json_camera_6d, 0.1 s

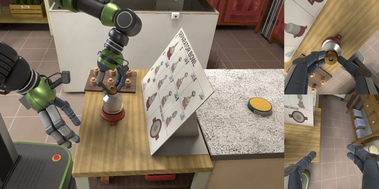R -168 85 600, 55 76 34, 12 33 -94, 79, tips 0 -49 145, 12 48 147, -12 47 147. L -108 -24 877, -4 79 62, -79 36 -50, 26, tips 0 22 146, 12 -22 146, -12 -21 147. Base. Camera 651, 4 -79 -61
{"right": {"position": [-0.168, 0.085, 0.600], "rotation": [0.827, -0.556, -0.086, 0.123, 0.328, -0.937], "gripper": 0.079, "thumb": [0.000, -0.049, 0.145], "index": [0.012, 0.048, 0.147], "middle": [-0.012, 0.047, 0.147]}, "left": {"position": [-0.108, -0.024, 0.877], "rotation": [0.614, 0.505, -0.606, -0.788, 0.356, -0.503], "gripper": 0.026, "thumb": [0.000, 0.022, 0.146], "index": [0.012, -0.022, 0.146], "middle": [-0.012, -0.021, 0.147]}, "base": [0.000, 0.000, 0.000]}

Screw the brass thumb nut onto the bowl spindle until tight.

{"right": {"position": [-0.167, 0.086, 0.600], "rotation": [0.827, -0.555, -0.086, 0.123, 0.329, -0.936], "gripper": 0.080, "thumb": [0.000, -0.049, 0.145], "index": [0.012, 0.048, 0.147], "middle": [-0.012, 0.047, 0.147]}, "left": {"position": [-0.108, -0.023, 0.877], "rotation": [0.081, 0.619, -0.781, -0.996, 0.018, -0.089], "gripper": 0.009, "thumb": [0.000, 0.009, 0.141], "index": [0.012, -0.010, 0.143], "middle": [-0.012, -0.013, 0.144]}, "base": [0.000, 0.000, 0.000]}
